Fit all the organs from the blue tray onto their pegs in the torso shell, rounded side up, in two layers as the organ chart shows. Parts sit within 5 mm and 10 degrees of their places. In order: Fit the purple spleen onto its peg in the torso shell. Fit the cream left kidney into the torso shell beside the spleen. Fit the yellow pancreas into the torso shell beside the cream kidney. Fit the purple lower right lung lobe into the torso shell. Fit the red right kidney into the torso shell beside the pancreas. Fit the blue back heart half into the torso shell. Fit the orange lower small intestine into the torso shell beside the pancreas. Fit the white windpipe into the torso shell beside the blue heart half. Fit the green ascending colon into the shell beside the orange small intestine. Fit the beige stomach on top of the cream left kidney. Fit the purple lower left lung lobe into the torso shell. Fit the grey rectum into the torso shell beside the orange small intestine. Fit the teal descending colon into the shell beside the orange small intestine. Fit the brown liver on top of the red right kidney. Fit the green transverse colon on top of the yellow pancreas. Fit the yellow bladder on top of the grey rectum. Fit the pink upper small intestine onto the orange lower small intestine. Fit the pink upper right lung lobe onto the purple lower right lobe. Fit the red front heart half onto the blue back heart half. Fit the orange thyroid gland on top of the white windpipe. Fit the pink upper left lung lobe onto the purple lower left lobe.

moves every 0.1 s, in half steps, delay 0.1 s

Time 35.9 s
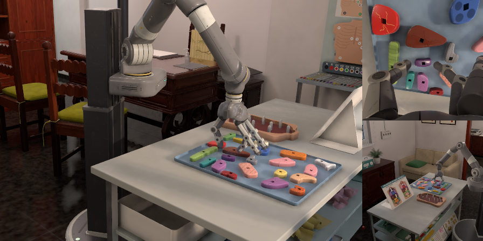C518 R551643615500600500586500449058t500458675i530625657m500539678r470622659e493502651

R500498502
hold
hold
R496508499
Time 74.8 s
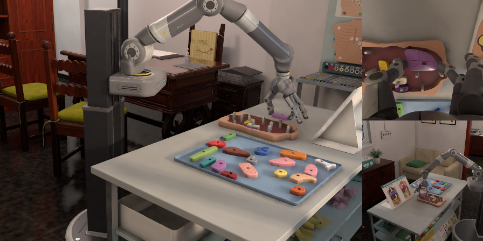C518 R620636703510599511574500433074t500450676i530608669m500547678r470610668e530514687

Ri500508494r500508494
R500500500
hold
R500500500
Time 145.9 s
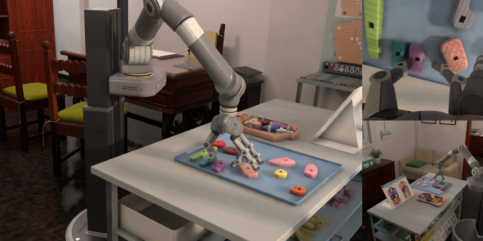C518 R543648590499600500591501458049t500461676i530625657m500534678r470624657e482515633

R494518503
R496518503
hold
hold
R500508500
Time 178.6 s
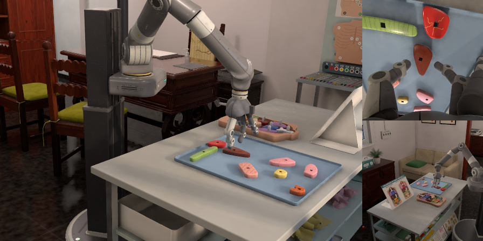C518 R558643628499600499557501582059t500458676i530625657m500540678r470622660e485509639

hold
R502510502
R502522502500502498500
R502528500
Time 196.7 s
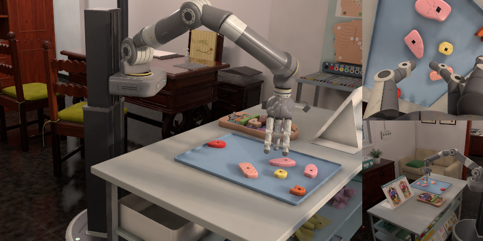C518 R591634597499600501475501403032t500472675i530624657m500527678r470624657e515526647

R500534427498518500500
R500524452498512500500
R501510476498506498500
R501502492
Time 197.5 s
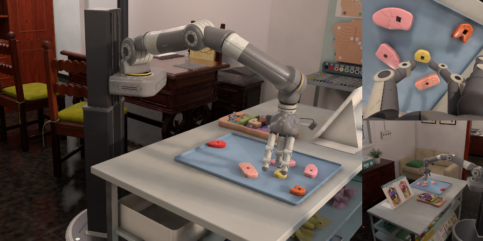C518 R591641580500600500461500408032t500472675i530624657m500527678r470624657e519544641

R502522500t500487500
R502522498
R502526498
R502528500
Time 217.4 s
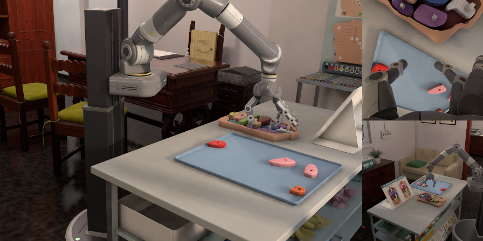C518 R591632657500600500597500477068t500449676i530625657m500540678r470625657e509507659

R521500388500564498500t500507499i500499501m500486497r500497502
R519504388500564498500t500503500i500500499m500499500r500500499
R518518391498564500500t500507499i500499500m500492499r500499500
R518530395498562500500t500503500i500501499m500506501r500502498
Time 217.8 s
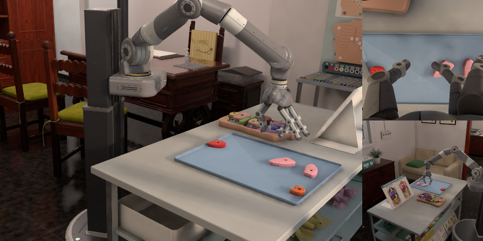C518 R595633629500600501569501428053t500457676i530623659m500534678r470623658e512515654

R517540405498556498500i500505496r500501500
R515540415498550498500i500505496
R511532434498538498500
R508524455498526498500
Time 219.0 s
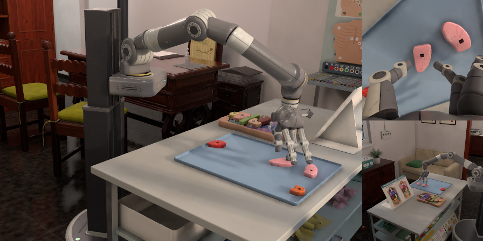C518 R600643605500600500526500403055t500459676i530623658m500538678r470625656e520535646

R506522503
R504528503
R500528502
R500522500
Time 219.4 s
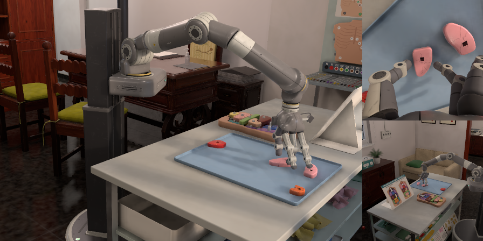C518 R601648605500600500525500403055t500459676i530623658m500538678r470625657e521537646

R500516500
R500508500
hold
hold
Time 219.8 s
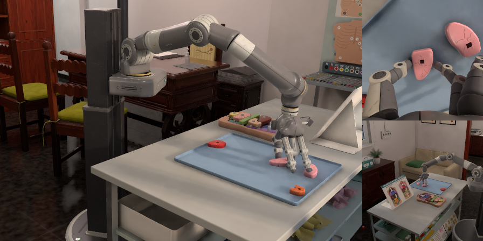C518 R601651605500600500525500403055t500459676i530623658m500538678r470625657e522539646

hold
R500502500t500505500m500495500
hold
Rt500505500m500495500
R500498500t500500499m500495500
Rt500503499i500501499m500495499r500499501
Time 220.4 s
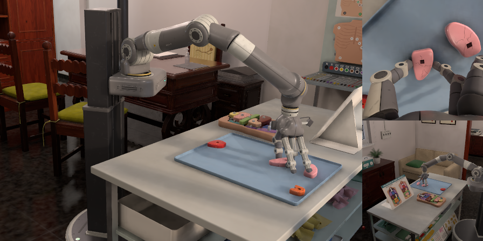C518 R601651605500600500525500403048t500463676i530623658m500535678r470625657e522539646

R500500500t500508498i500498502m500488497r500494505
R500498500t500514497i500494505m500481494r500493506
R500494500t500515497i500491507m500480494r500492506
R498484502i500491507m500480494r500492506
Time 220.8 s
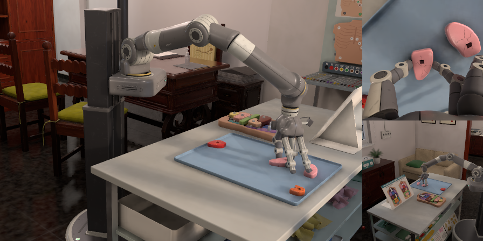C518 R601651605500600500525500403045t500464675i530620661m500533678r470620661e522539646

R499474504500498500500i500494504r500492506
R504456514500492500500i500498502m500479494r500492505
R508442529500482500500r500492505
R515442565500462500500i500501499r500492505
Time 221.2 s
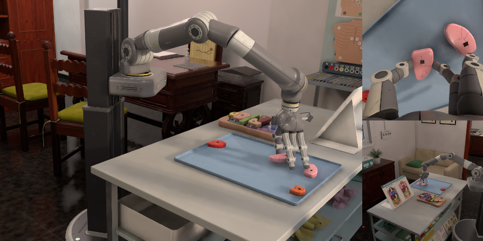C518 R601645606500600500527500404045t500464676i530607671m500533678r470611668e521535647

R523452596500444500500i500499501r500492505
R527472613500434500500i500496502r500492504
R528490617500430500500r500493504e508474529
R528498619500430502500i500498501r500494503e512486527
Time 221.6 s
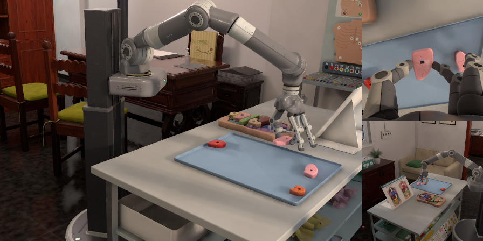C518 R606635625501600500562499421045t500464676i530607671m500533678r470601673e520525654

R528498619500430502500i500496502e516490530
R528498619500430500500e518494532
R528500619500430500500
R528500619500430500500i500496502
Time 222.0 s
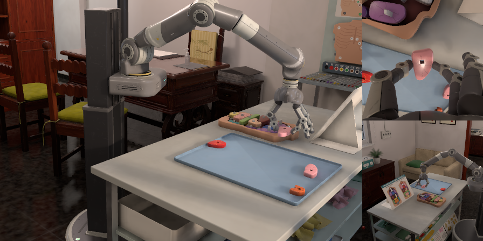C518 R612635651500600499594500465045t500464676i530602673m500533678r470595676e523522660

R528500617500430500500
R528502619502430500500
R528504617500432500500
R527504609500434500500i500498501e531520536
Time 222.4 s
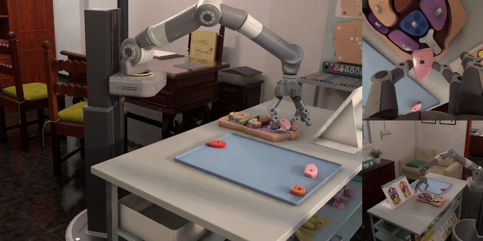C518 R617635677500600500598500518045t500464676i530598675m500533678r470595676e529523669

R523504600500440500500e529522532
R518506576500454500500
R511502555500470500500
R506502527500484500500
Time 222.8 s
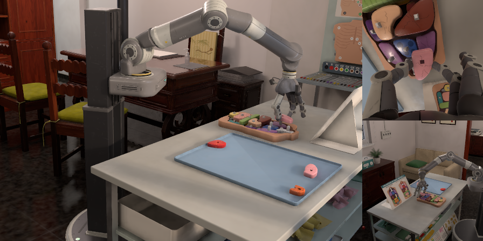C518 R623636699500600499581500559045t500464676i530597676m500533678r470595676e535527677

hold
hold
R500498498
hold
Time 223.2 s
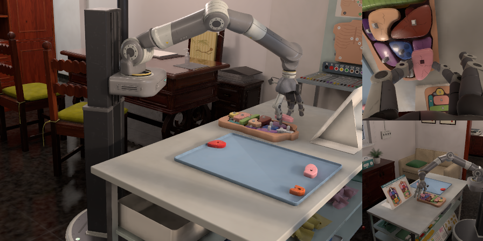C518 R623637702500600499576500565045t500464676i530597676m500533678r470595676e536528679

hold
R498502502
R496504503
R498508502
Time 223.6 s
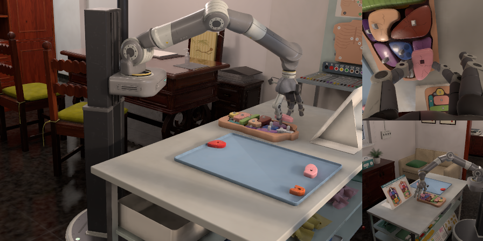C518 R623637703500600499576500565045t500464676i530597676m500533678r470595676e536528679

R500510500
R500512500
R500512500
R498512500
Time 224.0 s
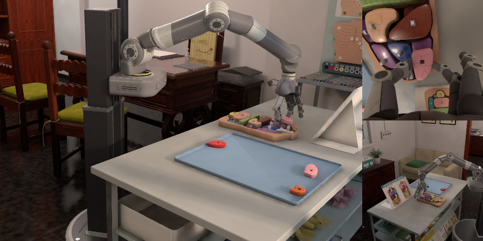C518 R623639703500600499576500565045t500464676i530597676m500533678r470595676e536529679

R498512500
R500514500
R500514500
R500512500
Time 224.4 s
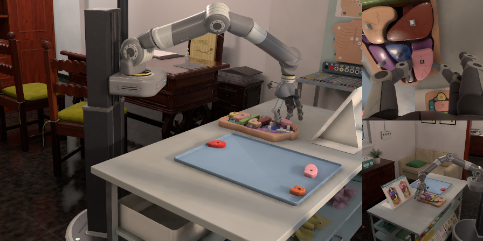C518 R623642703500600499576500565045t500464676i530597676m500533678r470595676e537530679

R500508500
hold
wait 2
R500500500t500507499m500489498
R500502500t500499500m500499500
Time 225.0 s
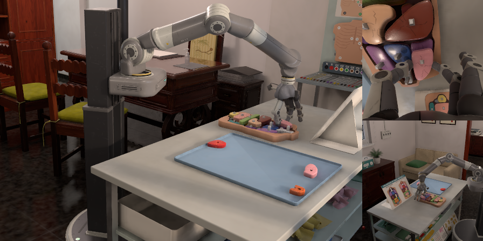C518 R623644703500600499576500565045t500464676i530597676m500533678r470595676e538531679

Rt500499500m500501500
R500496500t500497500m500502500
R498484500t500497500m500503500
R496472499502502500500
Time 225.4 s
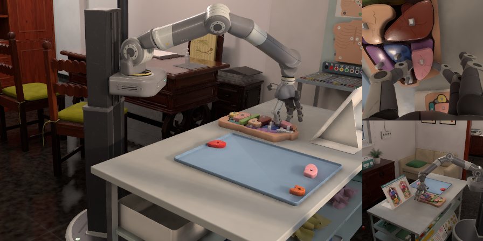C518 R623644703500600499576500565050t500462676i530597676m500535678r470595676e538531679

R487460492502512500500i500507497m500502500r500507497
R471454480500526500500i500516491r500517491
R442466459500550500500i500515491m500501500r500517490e454442470
R415484441500572500500i500510493r500514490e440436462
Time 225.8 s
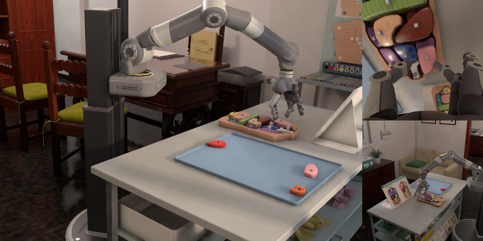C518 R618635700501600500585499553053t500460676i530608670m500537678r470607671e533524677

R404496430502584502500i500508493m500501500r500511491
R402500432502586502500i500509493r500511491
R402500434500586502500i500510492
R402500432500586502500i500507494r500505496
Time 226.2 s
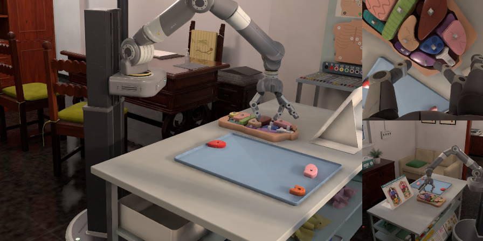C518 R598634685501600500600499492054t500460676i530620661m500538678r470621660e519510670

R402500432502586502500
R402500432502586502500e441456494
R402500432500584502500i500504497e443460498
R402504432500584502500
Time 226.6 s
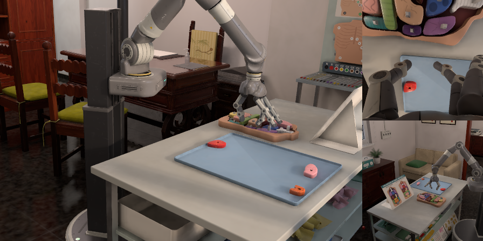C518 R576634670501600500573499432054t500460676i530622660m500538678r470624657e505498669

R404514434502584502500i500502498
R409524438502580502500
R413532439500574502500
R422534446500568502500
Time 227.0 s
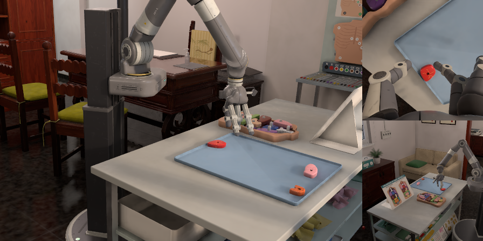C518 R558637657501600501526501404054t500460676i530625657m500538678r470624657e496492669

R442528459500552500500
R460522473498534500500
R478510487498518502500
R494502497
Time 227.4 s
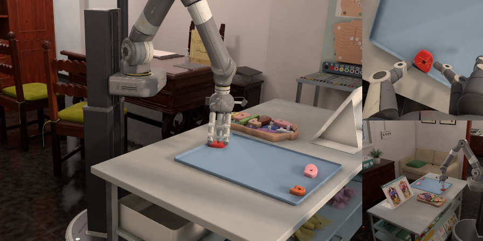C518 R544644647501600501484501401054t500460676i530624657m500538678r470624657e493491667

hold
hold
R502508500500500500500t500496500m500504500
R504516499498502500500t500495500m500505500
R504524499
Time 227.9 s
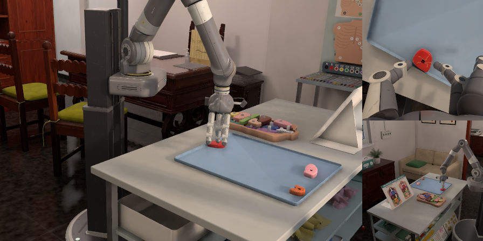C518 R543644647500600500483501402056t500459676i530624657m500539678r470624657e494492667

R502526500500502500500e514516484
R500522500
R500516498
hold
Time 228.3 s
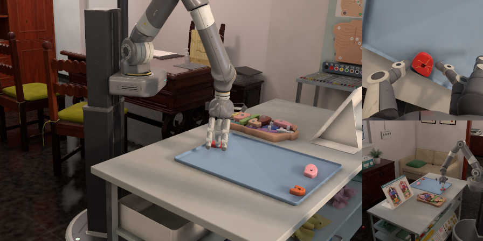C518 R544650647500600500481500402063t500456676i530624657m500543678r470624657e498495665

R500502500
hold
hold
Rt500504500m500496500
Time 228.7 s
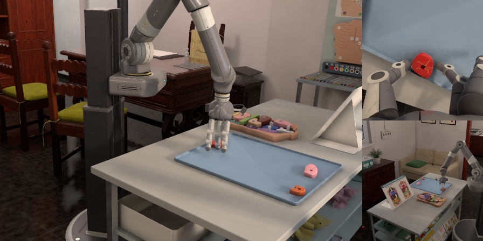C518 R544651647500600500481500402064t500456676i530624657m500543678r470624657e498496665

R500502500t500505500m500495500
R500500500t500505500m500495500
Rt500501500m500495500
Rt500501500m500499500
Rt500506499i500497502m500491498r500497503
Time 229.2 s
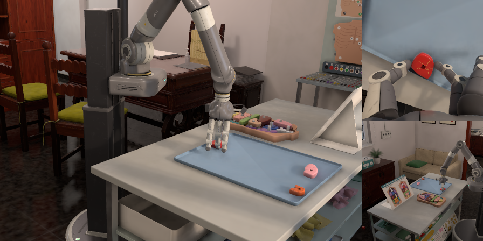C518 R544651647500600500481500402056t500459676i530624657m500539678r470624657e498496665

R500498500t500512498i500493506m500484496r500493506
R500494500t500515497i500492506m500479495r500493506
R500486500i500492506r500492506
R502476502t500515497i500492506m500478495r500492506
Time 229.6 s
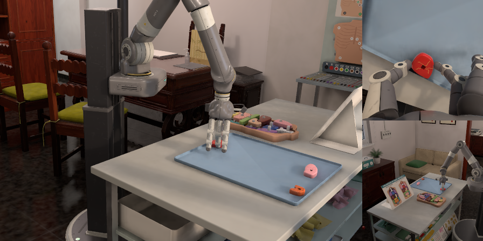C518 R544650647500600500481500402053t500461676i530617663m500537678r470618662e498495665

R509458509i500492505r500492506
R523444519i500492505r500492505
R547444538500498500500i500492505r500492505
R572452553i500492505r500492505
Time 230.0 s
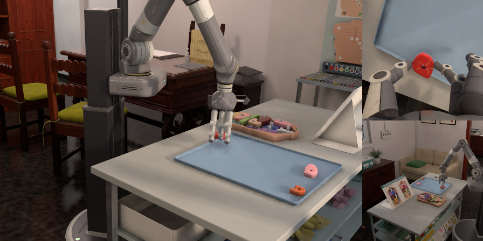C518 R548640650501600500481500402053t500461676i530608669m500537678r470608670e494491669

R587472565500498502500i500492505r500492505
R594490568i500492504r500494503e547518518
R594498570500498500500
R592500568
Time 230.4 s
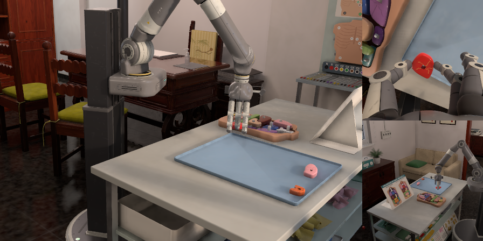C518 R567635664500600500483500402053t500461676i530598675m500537678r470599675e501491676

R592500570500498498500i500498501r500497501
R592500570
R594502568500496500500r500497501
R592504568
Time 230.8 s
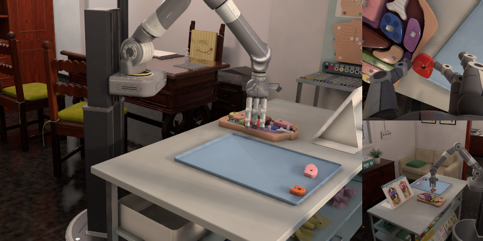C518 R587635680500600499484499401053t500461676i530595676m500537678r470596676e513498682

R587506565502498498500
R578504558e545542518
R558504545
R540504531500498498500
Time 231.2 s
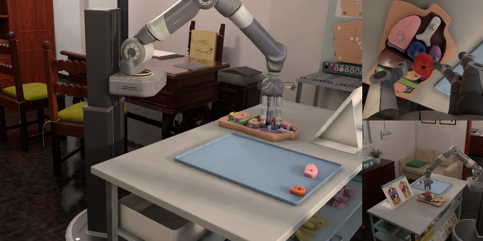C518 R605636694499600500485500401053t500461676i530595676m500537678r470595676e525508687

R520500515
hold
R500498498
hold
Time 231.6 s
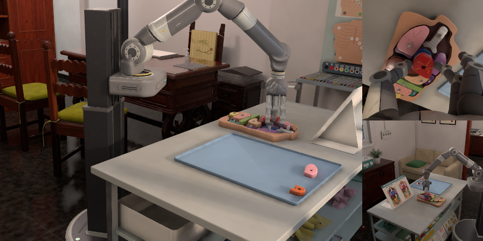C518 R609637697500600500486500401053t500461676i530595676m500537678r470595676e528511690

hold
R502502500
R502506498502500500500
R502510498
R500512498
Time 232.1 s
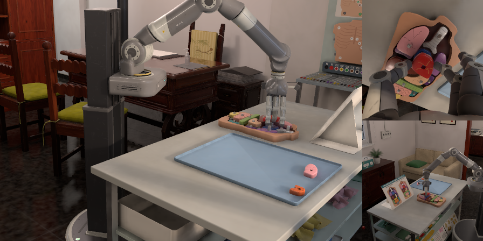C518 R610637697500600500486500401053t500461676i530595676m500537678r470595676e529511689

R498512500
R498512500
R500512500
R502512500
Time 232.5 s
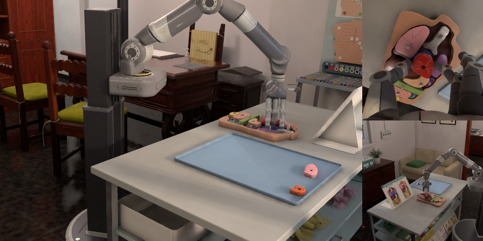C518 R609640696500600501486501401053t500461676i530595676m500537678r470595676e530513689

R502512500
R500512500
R500512498
R500510500
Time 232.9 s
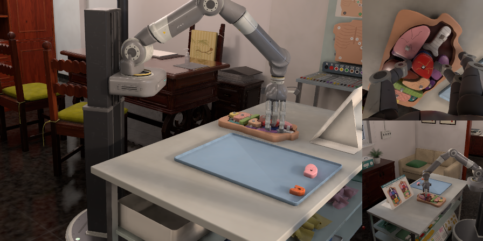C518 R610643697500600501486501401053t500461676i530595676m500537678r470595676e531514689

R500506500
hold
hold
hold
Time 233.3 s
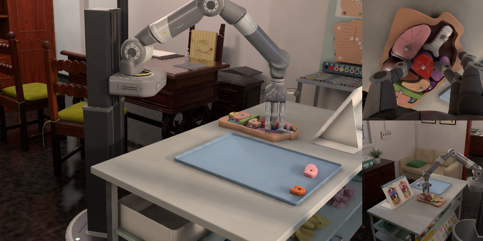C518 R609644697500600501487501401053t500461676i530595676m500537678r470595676e531515689

R502502498t500507499m500489498
R502504498t500501500m500499500
Rt500498500m500501500
R502498500t500497500m500503500
R502484500t500497500m500504500
R501470496t500497500
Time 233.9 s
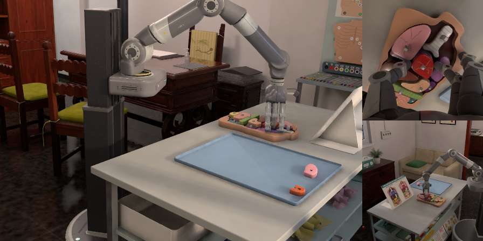C518 R609644696500600501487501401057t500458676i530595676m500539678r470595676e531515689

R498458482500494502500m500502500
R495452460501484504500i500511494r500511494
R494466422499468506500i500517491r500517491
R491486390499454508500i500517490r500517490e492516439
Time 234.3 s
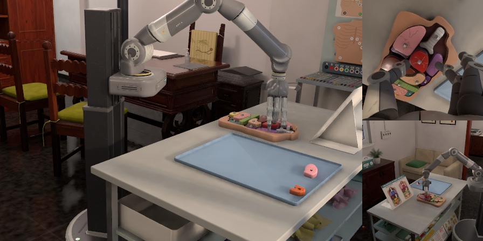C518 R609636692499600500492500400063t500456676i530597675m500542678r470597675e528511687

R491500374499450510500i500516489r500515490
R491502372499450510500i500513490r500513490
R489500376497448508500i500510492r500510492
R489500376497448508500r500506495
